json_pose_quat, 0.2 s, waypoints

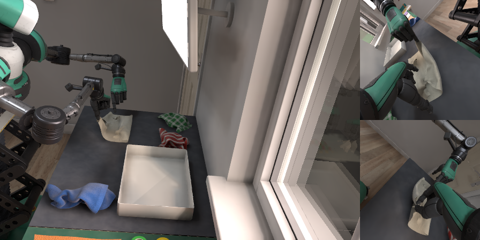R 417 86 94, 10 1 -99, 4 100 1, 0, tips 15 39 124, 17 53 125, 7 45 64, -11 43 57, -22 41 52. L 475 266 71, 10 0 -100, -4 100 -1, 72, tips 15 12 123, 15 -105 124, 6 -44 75, -10 -40 66, -21 -39 60. Base. Camera 620 -1323 808, 10 89 -44, 99 -5 13
{"right": {"position": [0.417, 0.086, 0.094], "rotation": [0.051, 0.019, 0.999, 0.005], "gripper": 0.000, "thumb": [0.015, 0.039, 0.124], "index": [0.017, 0.053, 0.125], "middle": [0.007, 0.045, 0.064], "ring": [-0.011, 0.043, 0.057], "little": [-0.022, 0.041, 0.052]}, "left": {"position": [0.475, 0.266, 0.071], "rotation": [0.048, -0.018, 0.999, -0.002], "gripper": 0.072, "thumb": [0.015, 0.012, 0.123], "index": [0.015, -0.105, 0.124], "middle": [0.006, -0.044, 0.075], "ring": [-0.010, -0.040, 0.066], "little": [-0.021, -0.039, 0.060]}, "base": [0.000, 0.000, 0.000]}

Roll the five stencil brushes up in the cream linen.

{"right": {"thumb": [0.016, 0.045, 0.122], "index": [0.018, 0.046, 0.123], "middle": [0.007, 0.045, 0.063]}, "left": {"position": [0.474, 0.265, 0.070], "rotation": [0.048, -0.014, 0.999, -0.002], "gripper": 0.069, "thumb": [0.015, 0.010, 0.124], "index": [0.015, -0.103, 0.125], "middle": [0.006, -0.043, 0.075]}}
